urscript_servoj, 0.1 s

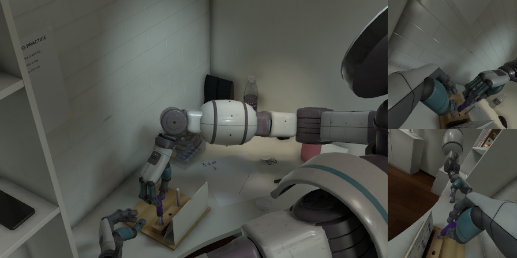R joints 67 16 -64 81 83 -72 -46, 645 143 157, -3 1 -100, -16 99 1, 10, tips 22 43 153, 34 75 154, 9 72 155. L joints 76 69 -109 103 70 25 76, 615 249 154, 16 -94 -31, -99 -17 -2, 15, tips 21 -40 153, 33 -75 155, 9 -76 155. Torso joints 551. Base. Camera -235 706 1177, 63 -51 -59, -65 -76 -3
servoj([1.1688, 0.2825, -1.1198, 1.4196, 1.4526, -1.2584, -0.8045]) # right
rq_move(233) # right
set_thumb([0.022, 0.043, 0.153]) # right
set_index([0.034, 0.075, 0.154]) # right
set_middle([0.009, 0.072, 0.155]) # right
servoj([1.3187, 1.2085, -1.9073, 1.7894, 1.2204, 0.4411, 1.3344]) # left
rq_move(223) # left
set_thumb([0.021, -0.040, 0.153]) # left
set_index([0.033, -0.075, 0.155]) # left
set_middle([0.009, -0.076, 0.155]) # left
set_torso([0.551])
set_base([0.000, 0.000, 0.0000])

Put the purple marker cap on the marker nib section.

servoj([1.1586, 0.2809, -1.1228, 1.4128, 1.4474, -1.2504, -0.8136]) # right
rq_move(255) # right
set_thumb([0.023, 0.066, 0.145]) # right
set_index([0.032, 0.064, 0.150]) # right
set_middle([0.009, 0.061, 0.150]) # right
rq_move(222) # left
set_index([0.033, -0.076, 0.155]) # left
